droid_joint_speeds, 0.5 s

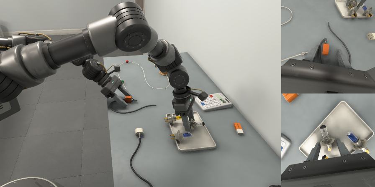R joints -58 138 8 79 -42 15 23, 534 -644 25, 6 -31 -95, -98 -18 0, 53. L joints 75 -21 -91 59 -36 -16 -96, 525 -334 17, 25 -71 -65, -94 -34 0, 59. Torso joints 627. Camera -148 -883 616, 69 48 -54, 58 -82 1

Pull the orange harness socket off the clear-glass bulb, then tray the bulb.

[0.34, 0.00, -0.01, 0.11, -0.25, 0.10, -0.10, 0.52, 0.16, 0.23, 0.17, 0.53, -0.27, -0.18, 0.29, 0.46, 0.000]
